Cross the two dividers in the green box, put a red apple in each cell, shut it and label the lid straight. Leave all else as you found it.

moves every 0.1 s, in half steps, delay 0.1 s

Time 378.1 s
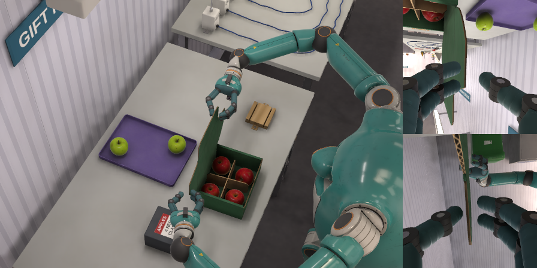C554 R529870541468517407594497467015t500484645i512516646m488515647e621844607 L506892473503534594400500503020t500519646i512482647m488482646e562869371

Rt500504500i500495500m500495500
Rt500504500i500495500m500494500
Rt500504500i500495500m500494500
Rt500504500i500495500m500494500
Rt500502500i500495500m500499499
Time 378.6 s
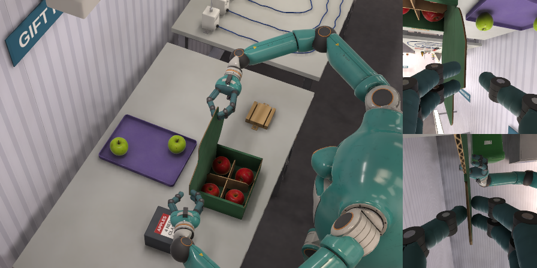C554 R529870541468517407594497467002t500489645i512509647m488508647e621844607 L506892473503534594400500503020t500519646i512482647m488482646e562869371

Rt500503498i500498499m500496498
Rt500507496i500496497m500494496
Rt500511495i500494496m500491496
hold
L500500500
Rt500509496
hold
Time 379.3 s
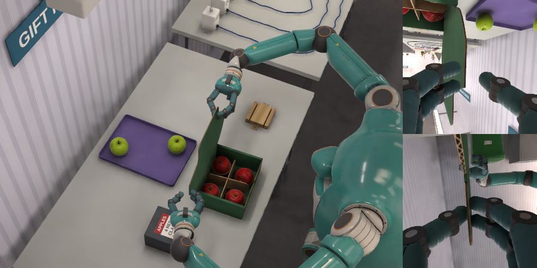C554 R529871541468517407594497467000t500491645i512507646m488507646e621844607 L506892473503534594400500503020t500519646i512482647m488482646e562869371

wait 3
R501500504
hold
hold
R500500500
hold
R502502498503500507500
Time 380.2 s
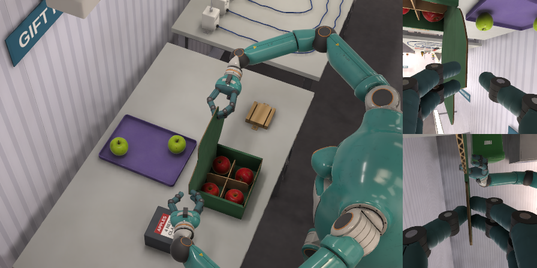C554 R529871541468517407594497467000t500491645i512507646m488507646e621844607 L506892473503534594400500503020t500519646i512482647m488482646e562869371

R507502497506500518500
R513502497514500532500
R520506494518500549500
R522510492522500560500e535518516
R524514491525500567500i500491497m500494498e537524516
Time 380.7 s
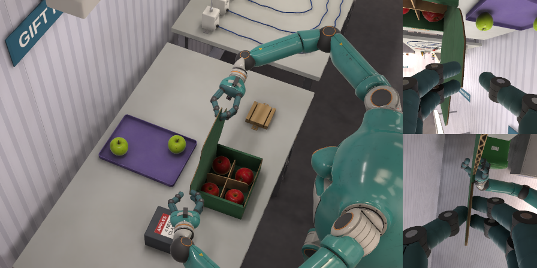C554 R532871540463516409590528468000t500491645i512508646m488505646e625846609 L506892473503534594400500503020t500519646i512482647m488482646e562869371

R522520492526500569500
R520526492526500569500i500490496m500498499
R518530494526500569500
R514536493526500569500t500512495m500502501
R509538496526500569500i500492496m500497498
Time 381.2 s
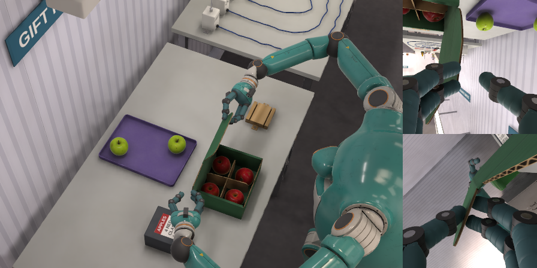C554 R538874538454509412553583481000t500487646i512508646m488501645e635856612 L506893473503534594400500503020t500519646i512482647m488482646e562869371

R507538497528500569500
R503538497528500569500t500513494i500496498m500497498e513568486
R500538498526500569500i500497499e508568481
R496536501524500569500i500498500
R494534501523500564500i500499500m500495498
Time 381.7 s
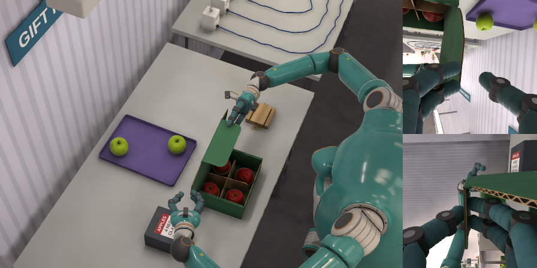C554 R540882537451498413491600503000t500488646i512504645m488503645e640873610 L506892473503534594400500503020t500519646i512482647m488482646e562869371

R491530502521500556500
R494526501516500540500m500494497
R496516501t500507497m500497498
R498508500498500491500t500501500m500499500
R500498498489500467500t500499500i500503500m500501500
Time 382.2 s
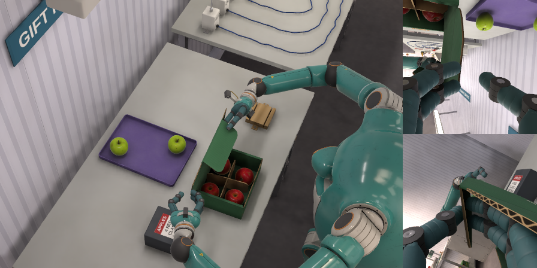C554 R539885538453491412456589515000t500487646i512503645m488504645e639886604 L506892473503534594400500503020t500519646i512482647m488482646e562869371

R505488497482500449500t500498500i500504501m500503500
R505478497479500436500t500497499i500505500m500504500
R502474498476500431500t500494499i500510501m500511501e492424527
R498474500474500431500t500495499i500510501m500511501
R493476503475500433500t500496499i500509501
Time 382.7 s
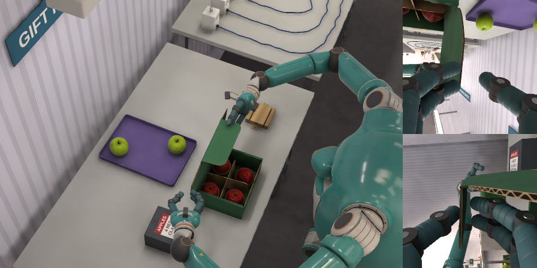C554 R540881537451501413507600498013t500480646i512510645m488511646e640873610 L506892473503534594400500503020t500519646i512482647m488482646e562869371

R493478503480500442500i500505501
R495482503485500458500t500501500i500503501m500503501
R498490502491500474500t500503500
Rm500501500
hold
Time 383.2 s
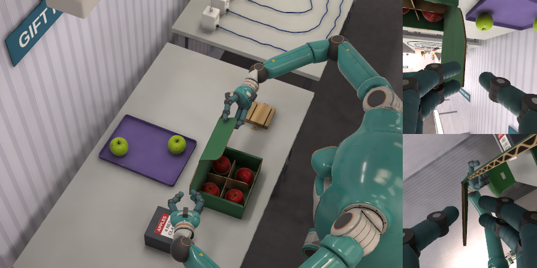C554 R538876538453509412545588484021t500480645i512517647m488518647e636860612 L506892473503534594400500503020t500519646i512482647m488482646e562869371

hold
hold
R507502516500500502500
R513502534
R520500558498500498500
R523496573495500487500
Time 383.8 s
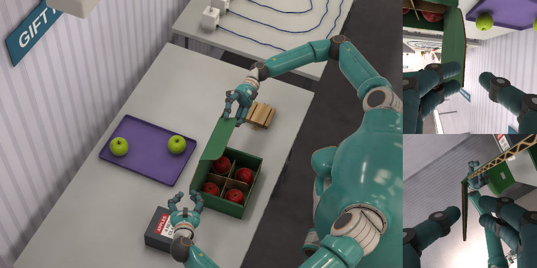C554 R540877541453508412545588484020t500481645i512518647m488518646e639860613 L506892473503534594400500503020t500519646i512482647m488482646e562869371

R521496582487502465500
R516496577481504447500e515454507
R507508563479510438500e507458504
R498524549477518436500e503470503
R493542533479526436500
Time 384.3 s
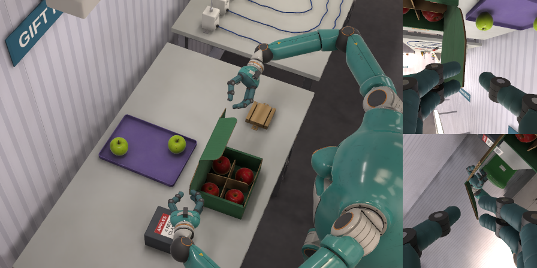C554 R544876561453514413571564472020t500481645i512518647m488518646e644851615 L506892473503534594400500503020t500519646i512482647m488482646e562869371

R487552524482530439500
R486550515486530444500
R487552514485528446500
R490540510488522459500
R492526507494514472500
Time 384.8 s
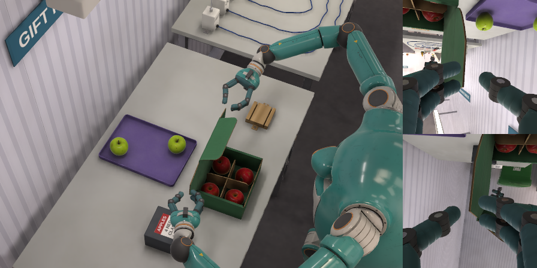C554 R541890567444529422583513445020t500481645i512518647m488518646e644847615 L506892473503534594400500503020t500519646i512482647m488482646e562869371

R495514503497508485500
R498504502
hold
hold
hold
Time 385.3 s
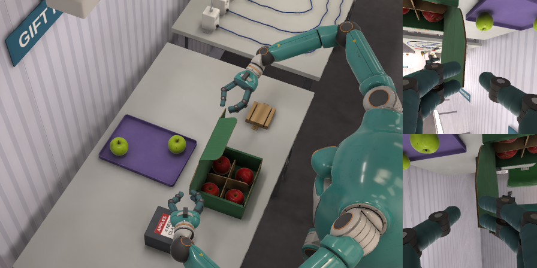C554 R540893569443534425579500439020t500481645i512518647m488518646e643846615 L506892473503534594400500503020t500519646i512482647m488482646e562869371

hold
R498498483500504500500 L504502509500498500500
R493496468500510500500 L508502520500496500500
R490496461500512500500 L510502529500494500500
R489498465500510500500t500503500i500496500m500496500 L513502534500492500500
R494500478t500504500i500495500 L514500530500494500500
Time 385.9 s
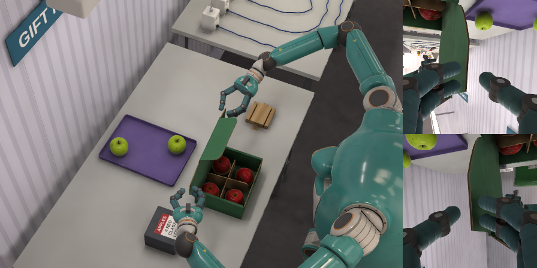C554 R538892562438534429575500434020t500481645i512518647m488518646e643845615 L508893478499534594400500499020t500519646i512482647m488482646e562869371

Rt500504500i500495500m500496500 L509500523500496500500
R500500500t500504500i500495500m500496500 L503500513
Rt500504500i500495500m500496500 L503500505500498500500
Rt500504500i500495500m500496500
Rt500504500i500494500m500495500 Lt500496500i500505500m500504500
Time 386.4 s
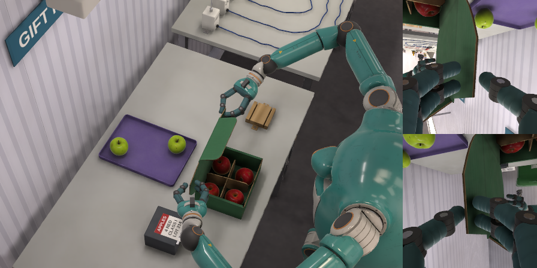C554 R538893560437534430574500433007t500487645i512510647m488512646e643845615 L509893482496534594400500496020t500519646i512482647m488482646e561868372

Rt500504500i500494500m500495500 Lt500495500i500506500
Rt500502499i500498499m500498499 Lt500495500i500506500m500505500
Rt500509496i500494497m500493497 Lt500495500i500506500m500505500
Rt500516492i500489494m500489494 Lt500495500i500506500m500505500
Rt500518491i500487493m500487493 Lt500495500i500506500m500505500
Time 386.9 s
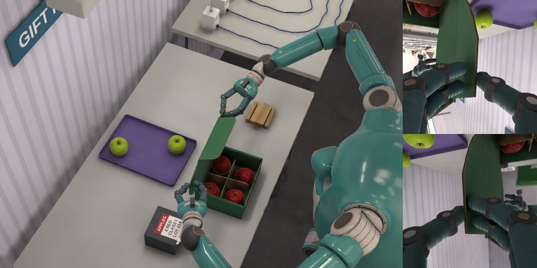C554 R538892560437534430575500433001t500490645i512506646m488509646e643845615 L509893482496534594400500496008t500513646i512489647m488488646e562868372

Ri500486493m500486493 L500500500t500499500i500506499m500505500
Rm500486494 Lm500505500
Lt500494497i500504498m500503498
R500500502 Lt500486493i500508496m500507496
Lt500479490i500512494m500511494
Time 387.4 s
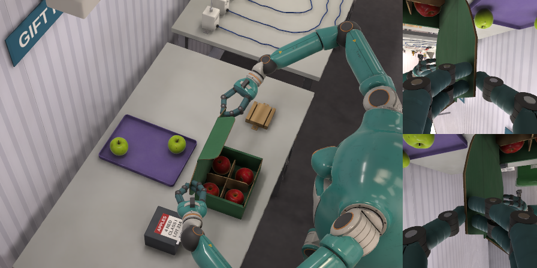C554 R538893560438534430575500433000t500491645i512506646m488508646e643845615 L509893482496534594400500496001t500511646i512494647m488492647e562868372

Lt500480490i500513494m500513494
Li500513493
Lt500482491i500514493
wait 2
R511500494500502500500 L511500498500498500500
R521502486500504500500 L525502497500496500500
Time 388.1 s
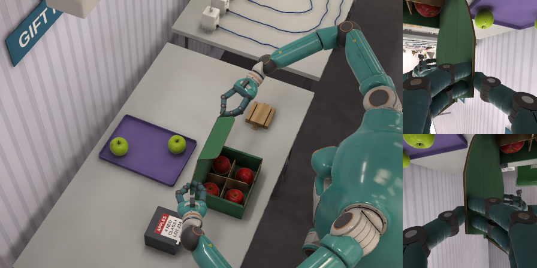C554 R538893560437534430574500433000t500491645i512506646m488508646e643845615 L510893482496534594400500496000t500509645i512494646m488492646e561868372

R529502480500508500500 L535502497500494500500
R528502475500508500500 L539500500500492500500
R525500471 L540500506
R520500463 L538500514
R515500460 L535500520
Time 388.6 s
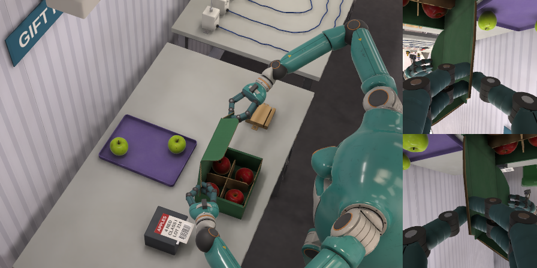C554 R545893555434535434571500429000t500492644i512506646m488507646e649844616 L518893481491534593400500491000t500508644i512494646m488493646e566865366

R510500463 L530500521
R505500468 L524500522t500485493i500518492
R500502471t500510495i500487494m500492496 L518500520t500489495i500515494m500508496
R499502475t500503499i500494498m500497499 L515500516t500497499i500506498m500503499
R500502482t500498501i500499500m500501500 L512502511t500501500i500501499m500499500
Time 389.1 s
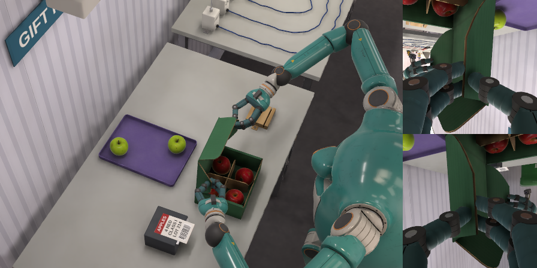C554 R547893549434534434571500429000t500494642i512510647m488507646e649844616 L524893485491534594400500490000t500506644i512490648m488493646e565862366

R502500482t500497501i500500499m500502500 L514500511500504500500t500503500i500500498m500498499
R504500480500494500500t500499501i500498499m500500499 L514500511500506500500t500501500i500503498m500501499
R507500479500490500500t500498500i500499498m500501499 L516500512500510500500t500501500i500502498m500500499
R507500479500486502500t500496500i500500498m500503499 L518500510500514500500t500505501i500498499m500496500
R505500477500480502500t500487502i500507498m500510500 L520500512500520500500t500513502i500493498m500489500
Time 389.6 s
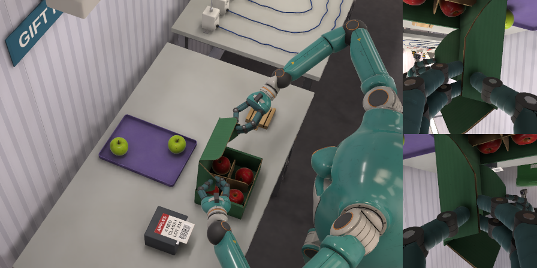C554 R548893545436535431573500432005t500490643i512514649m488510646e648844616 L528893487495534594400500495005t500510643i512485649m488490646e565862366

R503498476500474500500t500490502i500504497m500508500 L517500516500524502500t500510502i500497498m500493500
R499500475500470500500t500484502i500509498m500514500 L513500517500528502500t500515501i500492499m500488500
R499500477500468500500t500486502i500505500m500507501e457496491 L511500517500532500500t500511501i500496500m500495500
R496500481500466500500t500485501i500506501m500507501 L509502516500534498500t500514500i500493500m500494500
R495498485500466500500t500489501i500504501m500503501 L507500516500532500500t500510500i500496500
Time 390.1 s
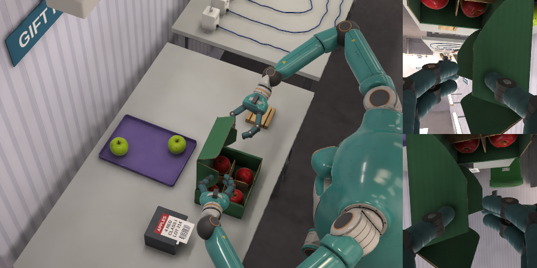C554 R550893539454534418587500451033t500472645i512522646m488523646e641844615 L532893490518534592402500519032t500527645i512479647m488478646e561869372

R496500489500474500500 L506500511500524500500
R499500496500484500500t500490500i500507500m500507500 L502500502500516500500t500509499i500493500m500493500
R507500514500488500500m500506500 L498500483500512500500
R513500534500486500500 L489498465500514500500t500505500
R516500559500480500500t500498500 L473500445500520500500t500501501
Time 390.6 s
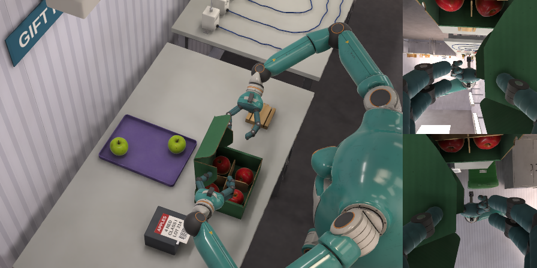C554 R551893540470534411595500468053t500460645i512529646m488530647e635845613 L532893489534534588407500536052t500540644i512471647m488471646e557872378

R510500576500474500500t500501500 L457500435500526500500t500498501
R485498579500472500500t500504500i500501500 L437498452500528500500t500496501
R457496566500474500500t500508500 L423498477500526500500t500493500
R436496539500480500500t500508500 L426496511500520500500t500494500
R427494515502486502500 L437494536500514502500
